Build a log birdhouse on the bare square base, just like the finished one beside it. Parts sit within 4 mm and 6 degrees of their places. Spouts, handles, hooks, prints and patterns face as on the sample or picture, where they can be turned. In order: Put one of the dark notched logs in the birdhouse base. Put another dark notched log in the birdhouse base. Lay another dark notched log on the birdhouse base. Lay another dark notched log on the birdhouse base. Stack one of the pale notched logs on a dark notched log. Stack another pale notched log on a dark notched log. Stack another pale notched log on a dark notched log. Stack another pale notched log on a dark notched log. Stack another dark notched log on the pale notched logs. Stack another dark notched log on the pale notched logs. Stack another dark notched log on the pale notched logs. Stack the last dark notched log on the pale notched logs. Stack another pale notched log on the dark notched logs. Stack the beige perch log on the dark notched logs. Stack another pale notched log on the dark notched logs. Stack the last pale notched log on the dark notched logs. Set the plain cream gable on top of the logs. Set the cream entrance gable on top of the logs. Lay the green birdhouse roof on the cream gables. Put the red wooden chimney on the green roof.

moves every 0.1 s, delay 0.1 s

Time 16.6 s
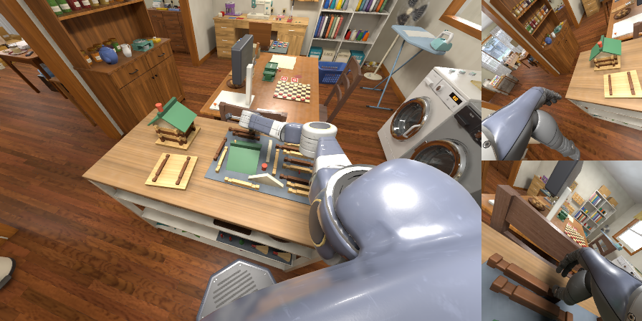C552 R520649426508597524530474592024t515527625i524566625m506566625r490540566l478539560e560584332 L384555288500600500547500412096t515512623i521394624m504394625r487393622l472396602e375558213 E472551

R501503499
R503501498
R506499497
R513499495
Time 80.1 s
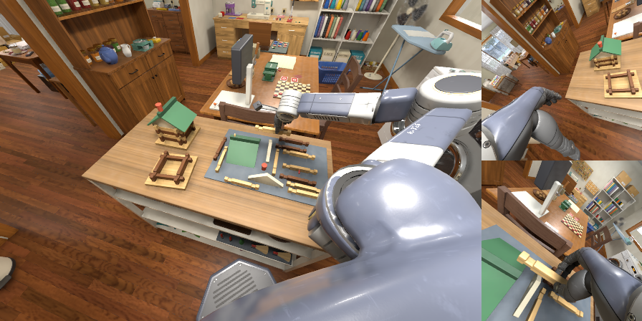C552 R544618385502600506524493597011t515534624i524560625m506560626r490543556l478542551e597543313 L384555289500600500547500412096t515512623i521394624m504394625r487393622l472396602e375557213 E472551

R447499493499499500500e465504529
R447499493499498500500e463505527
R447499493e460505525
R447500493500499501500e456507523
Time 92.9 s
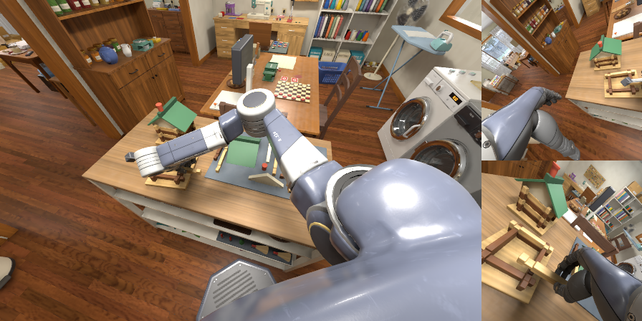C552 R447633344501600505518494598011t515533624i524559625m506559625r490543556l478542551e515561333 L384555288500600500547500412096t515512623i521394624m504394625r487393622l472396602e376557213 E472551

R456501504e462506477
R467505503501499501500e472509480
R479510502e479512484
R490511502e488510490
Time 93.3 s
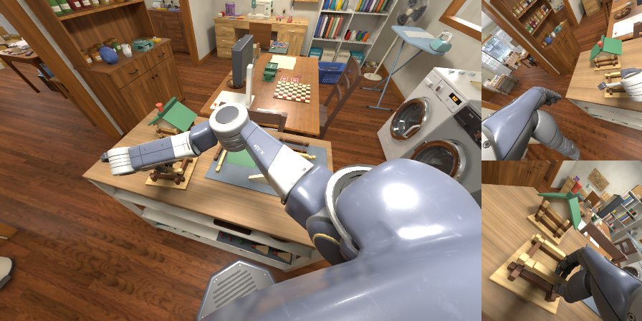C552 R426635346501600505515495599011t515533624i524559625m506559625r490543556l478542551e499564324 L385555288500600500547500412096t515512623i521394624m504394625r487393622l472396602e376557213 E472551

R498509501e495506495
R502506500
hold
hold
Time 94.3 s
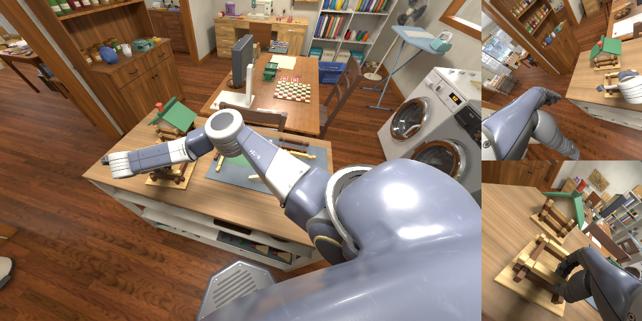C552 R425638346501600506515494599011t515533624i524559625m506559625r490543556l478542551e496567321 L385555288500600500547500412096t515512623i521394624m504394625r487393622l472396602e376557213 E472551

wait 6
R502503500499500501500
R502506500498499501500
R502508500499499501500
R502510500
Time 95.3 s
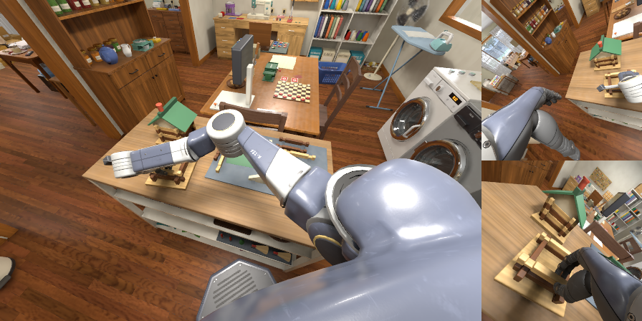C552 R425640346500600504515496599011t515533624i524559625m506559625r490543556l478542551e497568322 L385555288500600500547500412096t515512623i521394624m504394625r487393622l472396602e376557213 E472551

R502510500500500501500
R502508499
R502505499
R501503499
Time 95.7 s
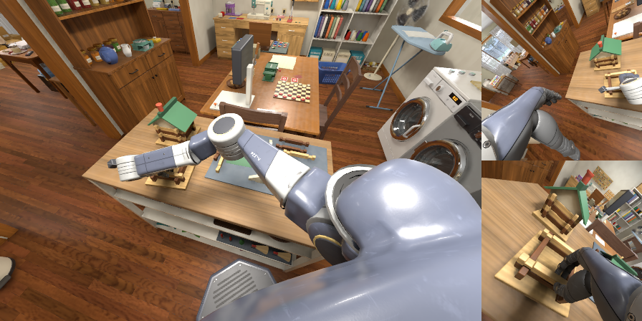C552 R425645346499600504514496599011t515533624i524559625m506559625r490543556l478542551e497570322 L385555288500600500547500412096t515512623i521394624m504394625r487393622l472396602e376557213 E472551

R501501500
R501500500
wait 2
Rt501508498i499496499m500497499
Rt500499500i500499500m500499500
Rt500499500i500502500m500501500
Rt500498500i500503500m500503500
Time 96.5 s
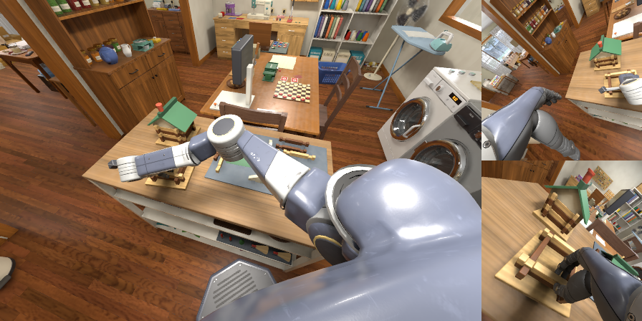C552 R425645347499600504514496599013t515531624i524560625m506560626r490543556l478542551e497571321 L385555288500600500547500412096t515512623i521394624m504394625r487393622l472396602e376557213 E472551

Rt500497500i500504500m500504500
Rt500497500i500504500m500504500
Rm500503500r500499502l500499501
Rm500502500r500498506l501498505
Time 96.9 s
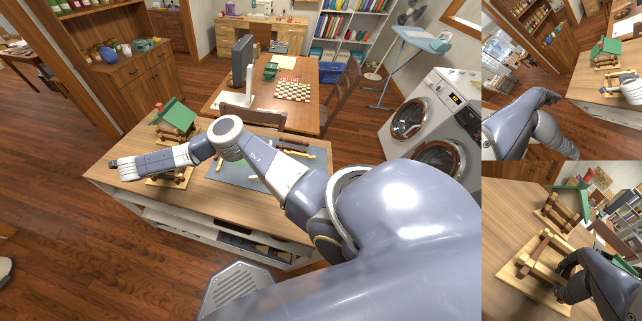C552 R425645346499600504514496599020t514529624i524564625m506564626r490543556l478542551e497571321 L385555288500600500547500412096t515512623i521394624m504394625r487393622l472396602e376557213 E472551

Rr500499504l500499504
Ri500501500r500497504l500500504
R502496499r500498504l500499504
R502490499l501499504
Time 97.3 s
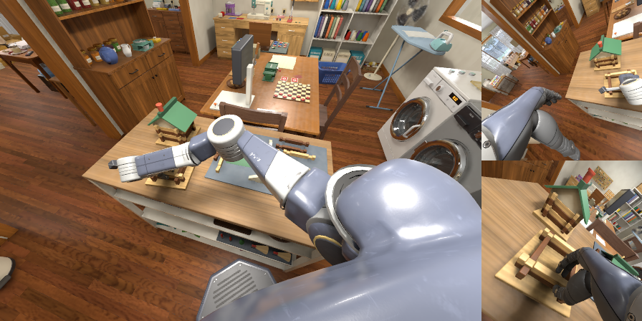C552 R425645346499600504514496599023t514528624i524565625m506566626r490540562l478540556e497571321 L385555288500600500547500412096t515512623i521394624m504394625r487393622l472396602e376557213 E472551

R507483500t501500500
R516477500r500501502e514484513
R530479499l500500501e524482519
R544486499501501500500e537487523
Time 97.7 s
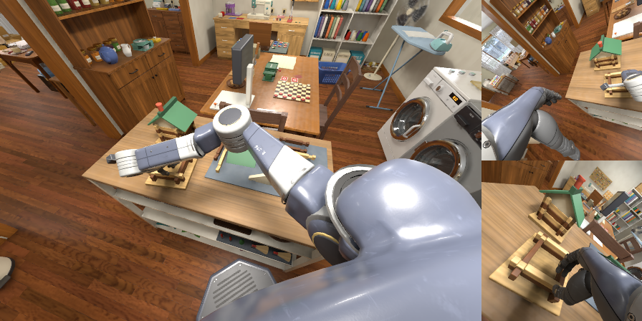C552 R430637346498600504514496599023t515528624i524566625m506566626r490540565l479539559e501566325 L385555288500600500547500412096t515512623i521394624m504394625r487393622l472396602e376557213 E472551

R552492499501501501500e543492523
R555497499501502501500e544492520
R556499499501502501500e544492516
R555500498502502501500e546495513
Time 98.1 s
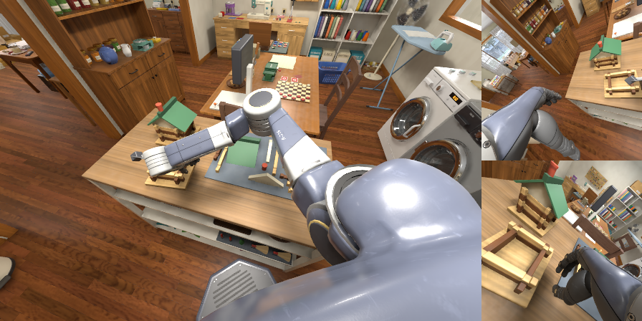C552 R449634346497600506516494599023t515528624i524566625m506566626r490540566l478539560e518561334 L385555288500600500547500412096t515512623i521394624m504394625r487393622l472396602e375557213 E472551

R555500498502502501500e545494510
R555501499501502501500e546494506
R555500501502502501500e547493503
R555499502502502501500e548494499
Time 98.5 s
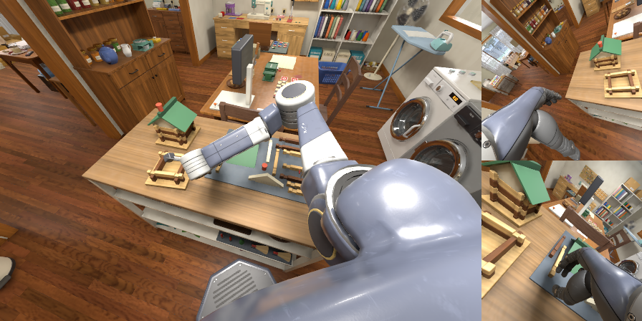C552 R473635346495599509519492598023t515528624i524566625m506566626r490540566l478539560e539559338 L384555288500600500547500412096t515512623i521394624m504394625r487393622l472396602e376558213 E472551

R554500504502502501500e550491496
R554500507502502502500e552488491
R554500509e553486486
R553500510502502501500e551485482
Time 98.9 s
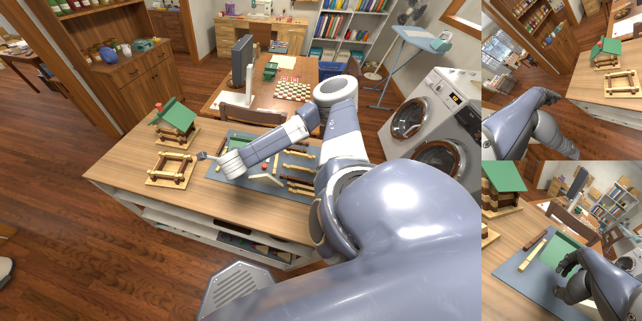C552 R499635348492599513522489597023t515528624i524566625m506566626r490540566l478539560e561555336 L384555288500600500547500412096t515512623i521394624m504394625r487393622l472396602e375558213 E472551

R552499512502502501500e549485477
R552500514502502501500e549486472
R552500516502502501500e543484469
R551500518502502501500e538484467
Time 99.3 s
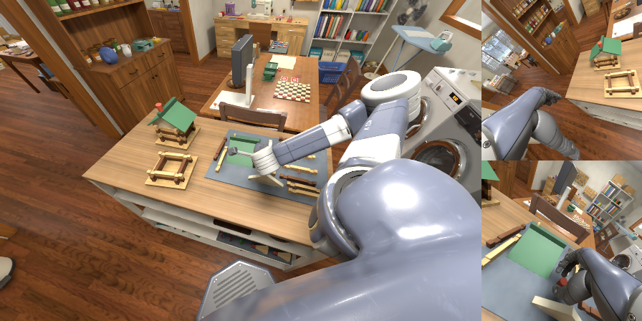C552 R522635354491598516525487596023t515528624i524566625m506566626r490540566l478539560e584548326 L384555288500600500547500412096t515512623i521394624m504394625r487393622l472396602e375557213 E472551

R550499520503502501500e535484466
R549499521503502502500e528486467
R549499522502502502500e529495464
R549499523502502501500e527503465
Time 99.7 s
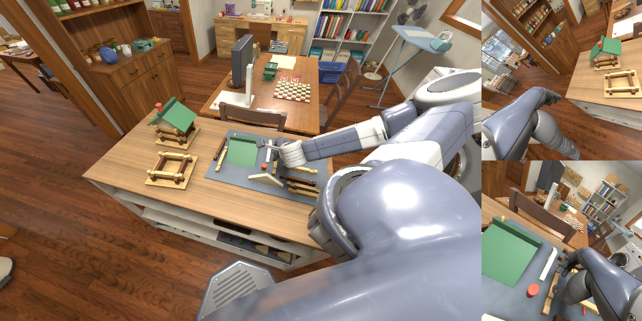C552 R541635362489598519528484595023t515528624i524566625m506566626r490540566l478539560e599541311 L384555289500600500547500412096t515512623i521394624m504394625r487393622l472396602e375557213 E472551

R548500523502502501500e520502471
R548502523502502501500e512500479
R546506523502501501500e509503485
R543510521502501501500e507509490
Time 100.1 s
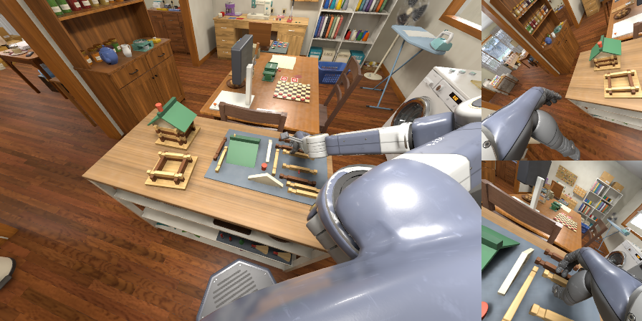C552 R563635373488597522531483594023t515528624i524566625m506566626r490540566l478539560e608542297 L384555289500600500547500412096t515512623i521394624m504394625r487393622l472396602e375558213 E472551

R535516517e506515495
R524521511e505522499
R513520505e504522500
R505515501e502517501
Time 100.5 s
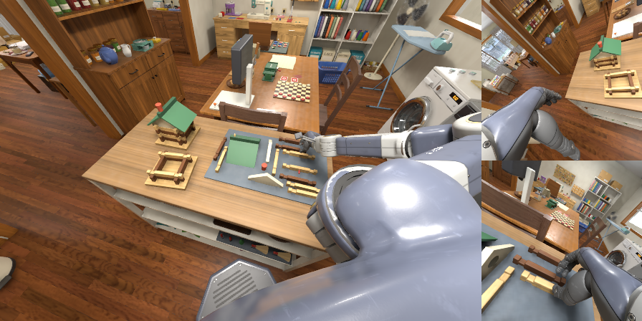C552 R578642380488597523531482593023t515528624i524566625m506566626r490540566l478539560e610547294 L384555289500600500547500412096t515512623i521394624m504394625r487393622l472396602e375557213 E472551

R500508499e501509501
R499503499e500505501
Re499502502
hold
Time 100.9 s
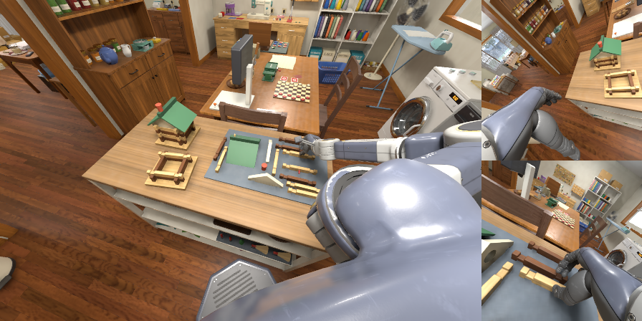C552 R579647381488596523531482593023t515528624i524566625m506566626r490540566l478539560e611553294 L384555289500600500547500412096t515512623i521394624m504394625r487393622l472396602e375558213 E472551

hold
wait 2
R499499498
hold
hold
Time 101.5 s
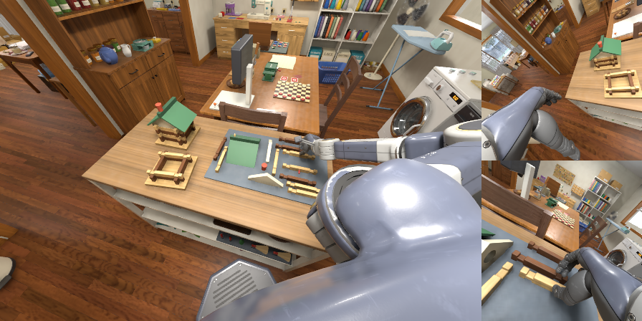C552 R579647381488596523532482593023t515528624i524566625m506566626r490540566l478539560e611552294 L384555289500600500547500412096t515512623i521394624m504394625r487393622l472396602e375557213 E472551

hold
R499502499
R499505499
R500509499501500501500
R500511498
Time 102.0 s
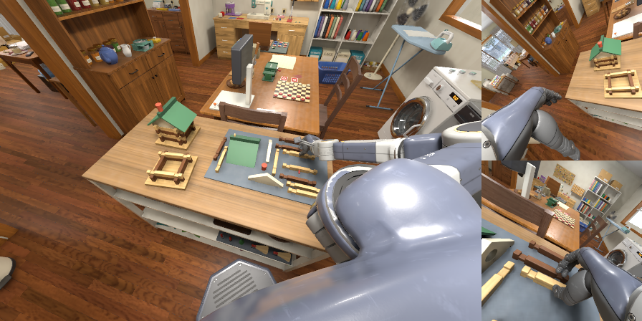C552 R579648381488596523532481593023t515528624i524566625m506566626r490540566l478539560e611554295 L384555289500600500547500412096t515512623i521394624m504394625r487393622l472396602e375557213 E472551

R500510498
R500508499
R500506499
R500503499
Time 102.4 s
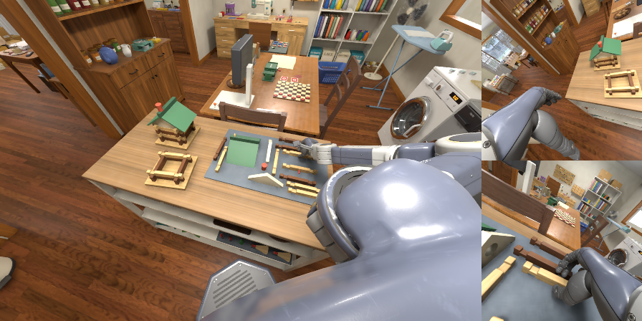C552 R579653380487596524532481593023t515528624i524566625m506566626r490540566l478539560e612560293 L384555289500600500547500412096t515512623i521394624m504394625r487393622l472396602e375557213 E472551

R500501499
hold
hold
Rt500504500i500496500m500495500
Rt500505500i500495500
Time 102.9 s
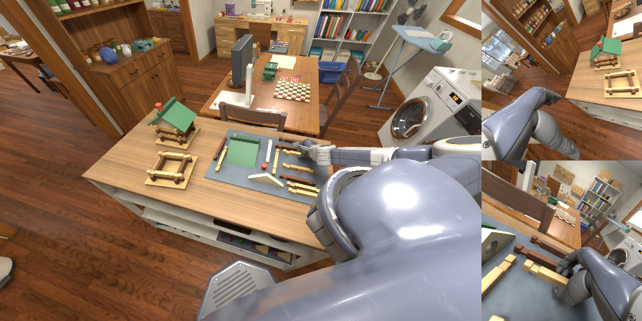C552 R579654380487596524532481593023t515528624i524566625m506566626r490540566l478539560e612561293 L384555289500600500547500412096t515512623i521394624m504394625r487393622l472396602e375557213 E472551

Rt500505500i500495500m500494500
Rt500505500i500495500m500494500
Rt500499500i500495500m500499500
Rt500505498i499498499m500498498
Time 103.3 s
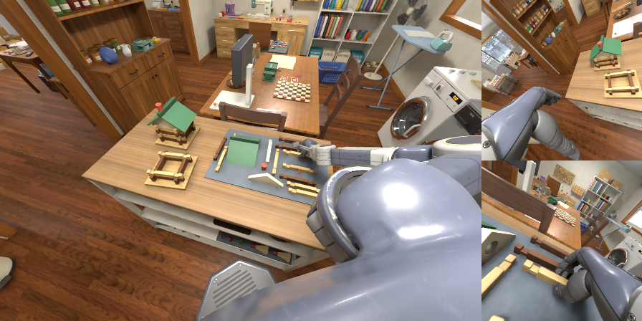C552 R579654381487596524532481593014t515532625i524561626m506560626r490540566l478539560e612561293 L384555289500600500547500412096t515512623i521394624m504394625r487393622l472396602e375557213 E472551

Rt501512496i498497498m500495497r500500498l501500498
Rt501518494i498495497m500493496r500500497
Ri499493498r500500497l501500497
Rt501515495m499493497r500500497e502506495
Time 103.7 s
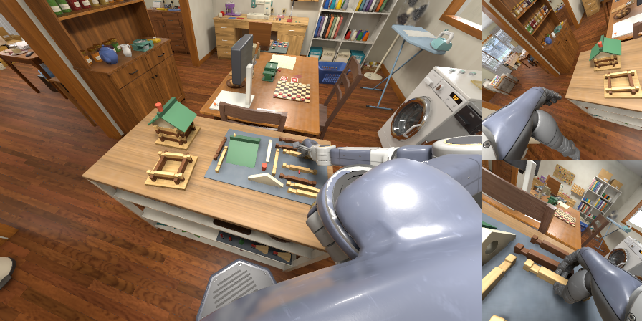C552 R579654380487596524532481593012t515533624i523560625m506559625r490540564l479539558e612561293 L384555289500600500547500412096t515512623i521394624m504394625r487393622l472396602e375557213 E472551

Rr500500497l501500497e504520487
Rr500500497e505525482
Rr500500497l500500498e503529481
Rr500501497l500500498e501530481
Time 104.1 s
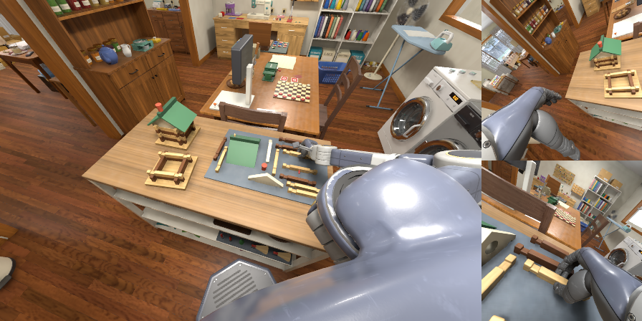C552 R579654380487596524532481593011t515533624i524560625m506559625r490540560l480539555e614568288 L384555289500600500547500412096t515512623i521394624m504394625r487393622l472396602e375557213 E472551

Re499531481
Rl500501498e496533482
Rr499501499e493534482
R500497499e494524487
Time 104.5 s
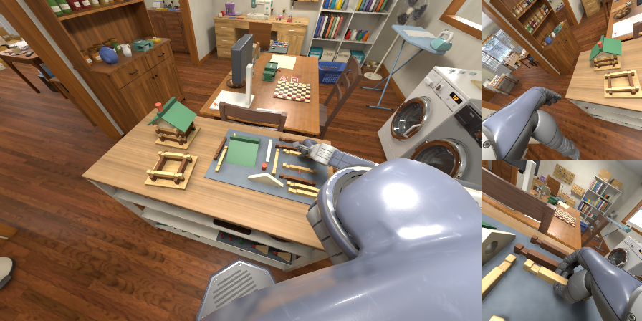C552 R579654381487596524532481593011t515533624i524560625m506559625r491541558l479540553e613581279 L384555289500600500547500412096t515512623i521394624m504394625r487393622l472396602e375557213 E472551

R501492499
R500482499r500501499l500501499
R498470498500499499500
R494462496500498500500e509469503
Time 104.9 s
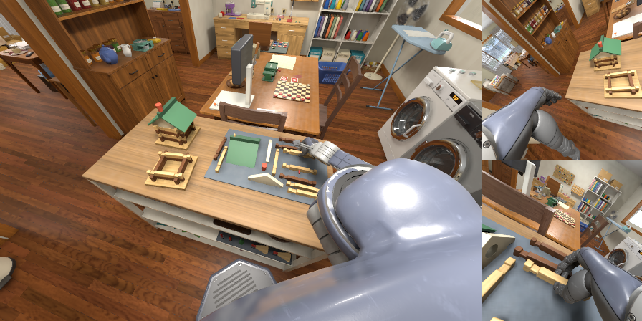C552 R579650381487596524532481593011t515533624i524560625m506559625r490542557l479541552e612585276 L384555289500600500547500412096t515512623i521394624m504394625r487393622l472396602e375557213 E472551

R487461493500496500500
R479466490499492500500
R471476486499489500500
R463484483499486500500e502481504
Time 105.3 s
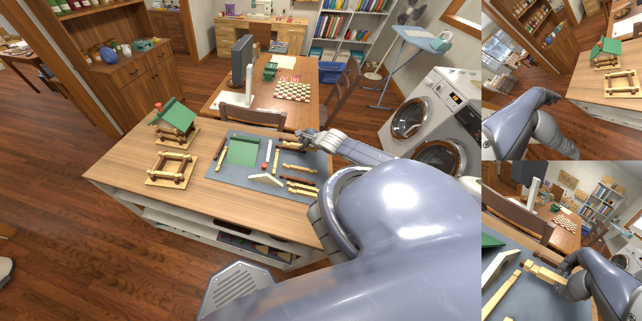C552 R573634378486596523525481595011t515533624i524560625m506559625r490542556l478541551e616572277 L384555289500600500547500412096t515512623i521394624m504394625r487393622l472396602e375557213 E472551

R459491481499484501500e501486505
R457497481499483501500e499488510
R456500480499482500500e498490513
R456499480499482500500e498491514
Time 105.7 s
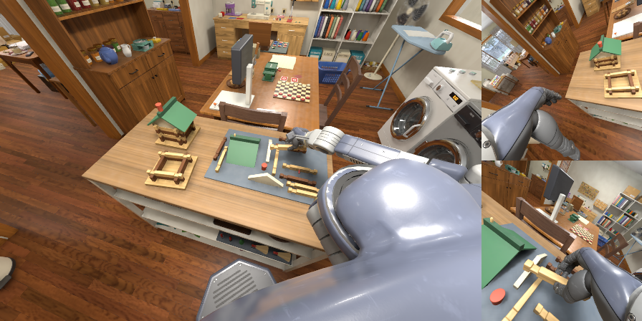C552 R555630370481597517503483598011t515533624i524560625m506559625r490542556l478541551e616565279 L384555289500600500547500412096t515512623i521394624m504394625r487393622l472396602e375557213 E472551

R456499481499482500500e496492518
R456499482500482500500e493491523
R456500483499482500500
R454500485499482500500
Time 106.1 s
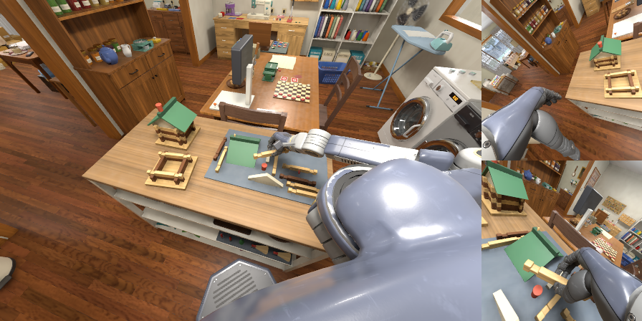C552 R538630363478597511479484596011t515533624i524560625m506559625r490542556l478541551e614562287 L384555289500600500547500412096t515512623i521394624m504394625r487393622l472396602e375558213 E472551

R454499488499482500500
R454499489499483500500e481495535
R453499490499483500500e477495537
R452499492499482500500e471489540
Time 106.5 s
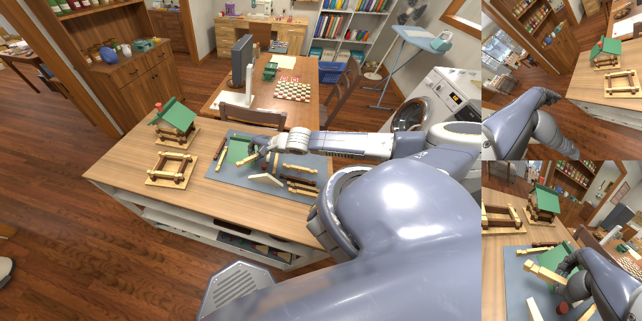C552 R517630357476597503453486587011t515533624i524560625m506559625r490542556l478541551e608559302 L384555289500600500547500412096t515512623i521394624m504394625r487393622l472396602e375557213 E472551

R453499495500482500500e464483541
R452500496500482500500e458478540
R452499498499482499500e451472538
R452499501499483499500e453489532
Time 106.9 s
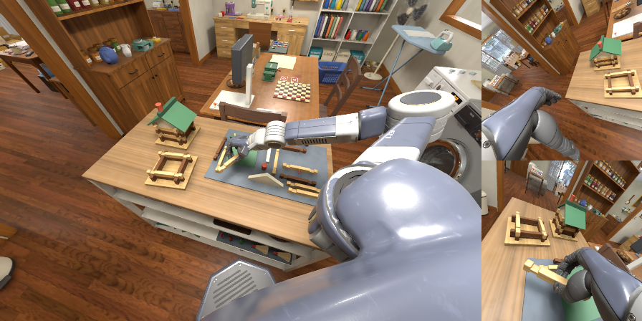C552 R493630354477597495429487569011t515533624i524560625m506559625r490542556l478541551e593552319 L384555289500600500547500412096t515512623i521394624m504394625r487393622l472396602e375557213 E472551

R452498503500483500500e465516524
R452499503500482500500e469536520
R453499504500482500500e464538518
R452500504500483500500
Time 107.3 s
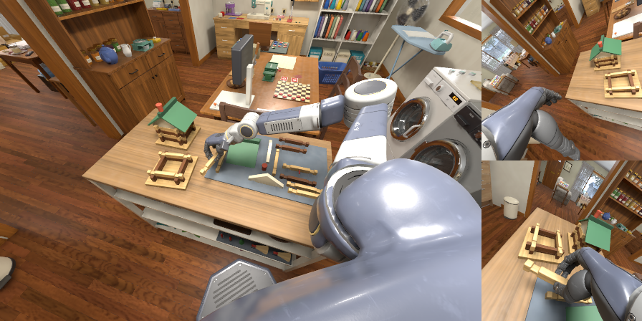C552 R472631356481597488413489548011t515533624i524560625m506559625r490542556l478541551e576556331 L384556288500600500547500412096t515512623i521394624m504394625r487393622l472396602e375558213 E472551

R450499504500484500500
R450499504500485500500
R453500504500489500500e447514506
R460503503501494500500
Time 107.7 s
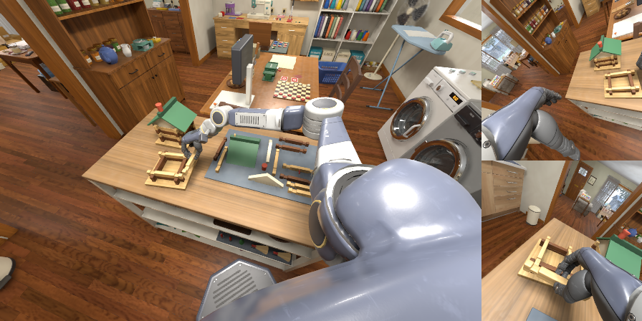C552 R450630358485597483404490525011t515533624i524560625m506559625r490542556l478541551e555569337 L384555288500600500547500412096t515512623i521394624m504394625r487393622l472396602e375557213 E472551

R471507503501498500500
R483511502t500514495i499492497m500494498r500501499
R494510501
R500508500
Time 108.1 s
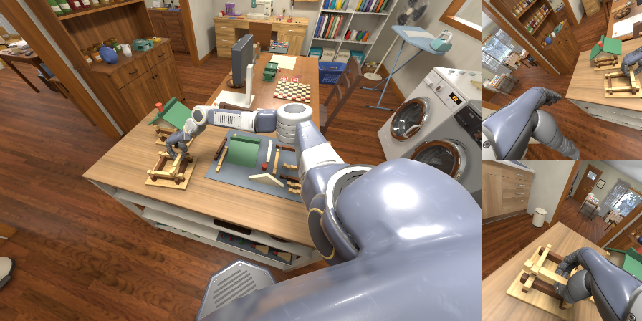C552 R436634359487597482402490519011t515533624i524560625m506560625r490542556l478541551e540573337 L385555288500600500547500412096t515512623i521394624m504394625r487393622l472396602e376558213 E472551

hold
hold
hold
hold
Rt502515496i498494498m500493497
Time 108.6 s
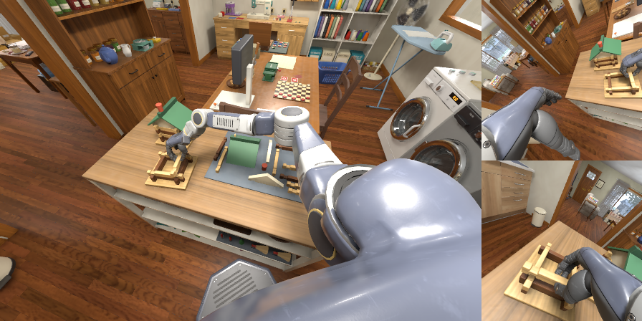C552 R436636359487598482402490519011t514533624i524559625m506560625r490543556l478541551e539574337 L384555288500600500547500412096t515512623i521394624m504394625r487393622l472396602e376558212 E472551

R503499500
hold
hold
hold
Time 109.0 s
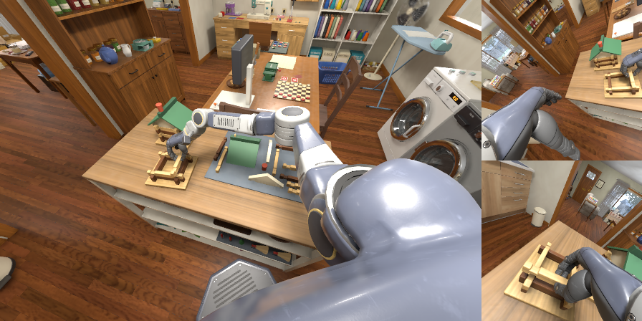C552 R436636360487598483402490519011t514533624i523559625m507560625r490543556l478541551e540574337 L384555288500600500547500412096t515512623i521394624m504394625r487393622l472396602e376558213 E472551

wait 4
Rt503515495
R501500499
R501503499
R501506499
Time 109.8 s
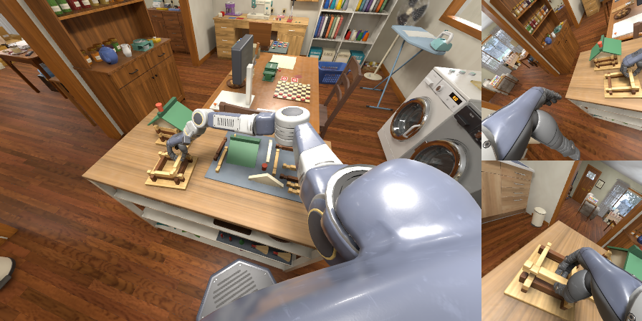C552 R436636359487598482402490519011t515533624i523560625m507560625r490543556l478541551e540574337 L384555288500600500547500412096t515512623i521394624m504394625r487393622l472396602e376558213 E472551

R501508498
R501510498
R501509499
R501507500
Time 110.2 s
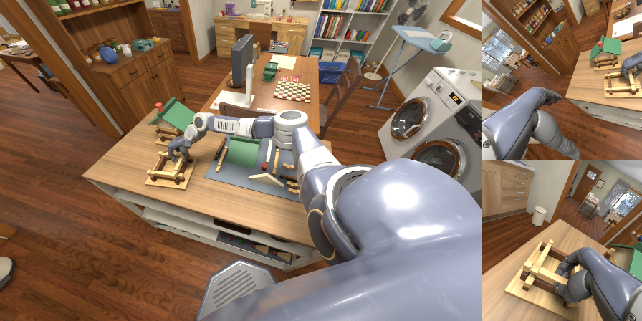C552 R436640359487598482402490519011t515533624i523560625m507560625r490543556l478541551e539577336 L384555288500600500547500412096t515512623i521394624m504394625r487393622l472396602e376558213 E472551

R501505499
R501503499
hold
R501501499
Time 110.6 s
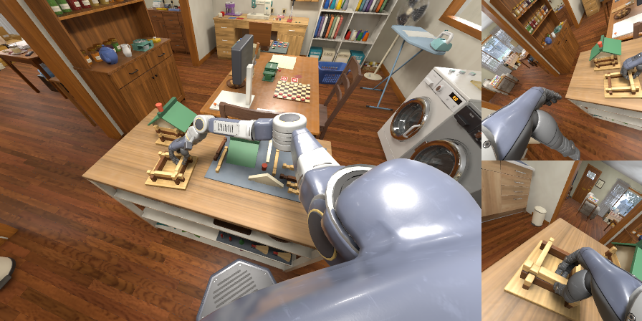C552 R436642359486598482402490519011t515534624i523560625m507560625r490543556l478541551e539579336 L384555288500600500547500412096t515512623i521394624m504394625r487393622l472396602e375558213 E472551

hold
hold
hold
hold
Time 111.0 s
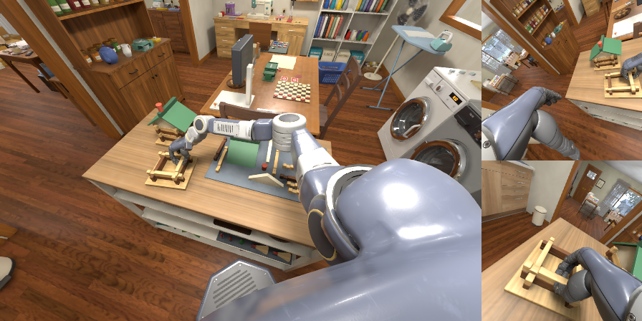C552 R436643359487598482402490519011t515534624i523560625m507560625r490543556l478541551e539579336 L384555288500600500547500412096t515512623i521394624m504394625r487393622l472396602e376558213 E472551

Rt501509497i500495498m499495498
Rt500502500i500499500m500499500
Rt500499500i500501500m500501500
Rt500498500i499503500m500503500
Rt500497500i500504500m500504500
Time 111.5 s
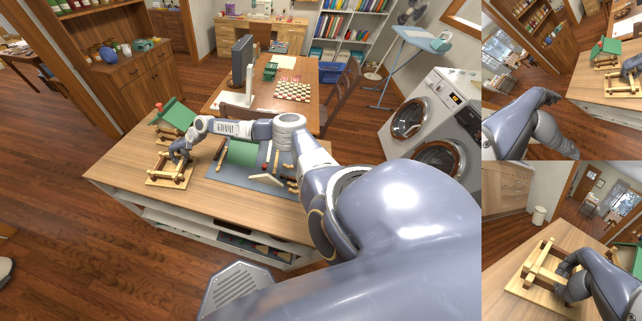C552 R436643359487598482402490519013t515532625i524560625m506560626r490543556l478541551e539579336 L384555288500600500547500412096t515512623i521394624m504394625r487393622l472396602e376558213 E472551

Rt500497500i500504500m500504500
Rm500503500r500498502l500499501
Rr500499503l500499503
R502498499r500498507l501498506
